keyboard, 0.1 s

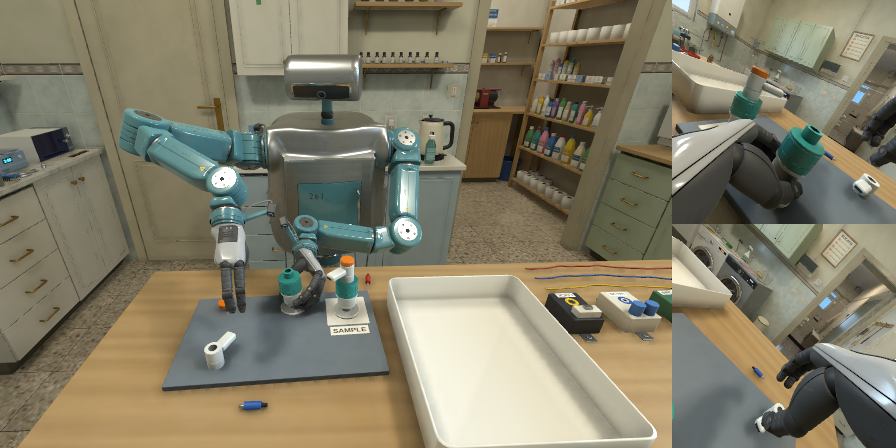R -181 397 505, 4 97 -23, 15 -23 -96, 44, tips 15 17 124, 24 76 125, 7 77 125. L -101 475 603, -51 37 -78, -84 0 55, 25, tips 15 -26 124, 21 -68 125, 4 -64 124. Camera 518, 0 44 90, 100 0 0

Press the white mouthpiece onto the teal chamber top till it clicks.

R> a5 f4 s7 i2 q4 j1 x7 thumb 0 4 0 index -1 -3 0 middle 0 -2 0 L> x15
